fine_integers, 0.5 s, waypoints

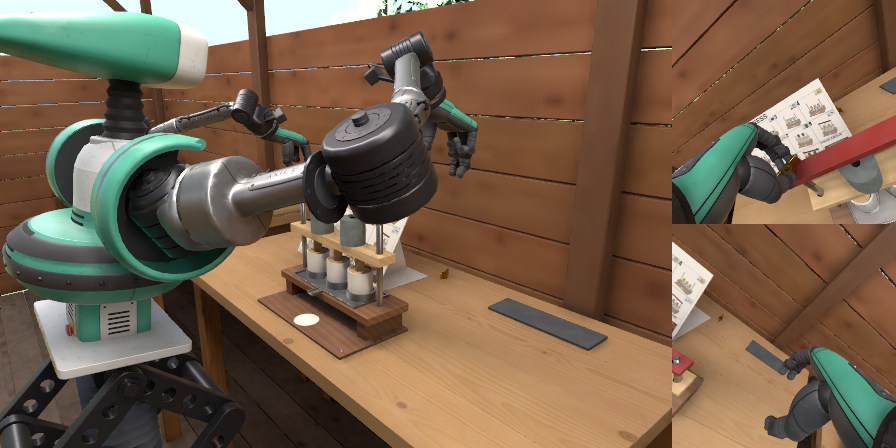R 509 -260 388, 0 0 -100, 100 -1 0, 60, tips 15 9 124, 23 84 125, 6 84 125, -10 40 66, -21 39 59. L 503 200 321, 16 -3 -99, -98 -10 -15, 9, tips 15 -34 124, 23 -59 125, 6 -57 124, -10 -43 56, -22 -42 51. Base. Camera -154 -842 553, 57 77 -28, 80 -60 -3
50944,-25967,38769,-22328,-22091,-86,5981,1496,918,12448,2345,8364,12545,598,8433,12526,-994,4042,6574,-2117,3869,5924,50260,20026,32078,-22655,20443,-2082,855,1548,-3448,12400,2333,-5879,12543,620,-5725,12431,-1022,-4297,5580,-2182,-4166,5126,0,0,0

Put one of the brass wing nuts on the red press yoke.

51013,-25958,38778,-22402,-22147,109,5980,1503,884,12447,2438,8455,12543,691,8524,12523,-998,4049,6573,-2088,3859,5919,50282,20059,31974,-22646,20433,-2047,2494,1534,-2488,12418,2369,-6935,12572,624,-6749,12467,-1022,-4197,5980,-2098,-4035,5267,7,-24,2
